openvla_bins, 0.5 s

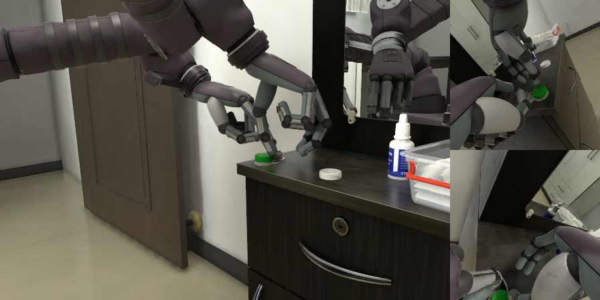R 97 -5 652, 5 97 24, 100 -6 4, 31, tips 16 20 139, 24 67 141, 6 67 141, -9 32 70, -23 32 62. L 27 12 728, 25 97 3, -90 22 39, 0, tips 35 -88 105, 30 -108 144, 5 -31 67, -9 -29 61, -21 -31 56. Camera 789, -4 -98 -21

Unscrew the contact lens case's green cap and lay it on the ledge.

128 128 128 128 128 128 88 127 126 128 128 128 128 128 128 128 128 128 128 128 128 128 128 128 128 128 128 128 0 128 128 128 128 121 126 128 128 128 128 128 128 128 128 128
